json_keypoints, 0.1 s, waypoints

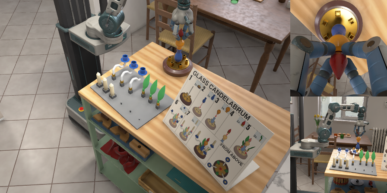R 576 132 215, 0 0 -100, -100 -9 0, 21, tips 0 -20 156, 20 0 157, 0 19 156, -20 0 156. Base. Camera 1267 -898 1042, -47 51 -72, 74 67 0
{"arm": {"points": [575.6, 132.0, 335.2, 595.7, 134.0, 215.2, 555.3, 130.3, 215.2], "thumb": [0.0, -20.2, 155.8], "index": [19.9, 0.0, 156.7], "middle": [0.0, 19.4, 156.1], "ring": [-19.5, 0.0, 156.2]}, "base": [0.0, 0.0, 0.000]}

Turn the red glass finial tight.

{"arm": {"points": [575.3, 132.0, 336.0, 588.4, 131.3, 216.0, 562.2, 133.0, 216.0], "thumb": [0.0, -12.0, 152.1], "index": [5.5, 0.0, 149.1], "middle": [0.0, 5.1, 149.1], "ring": [-6.1, 0.0, 149.3]}, "base": [0.3, 0.0, 0.000]}
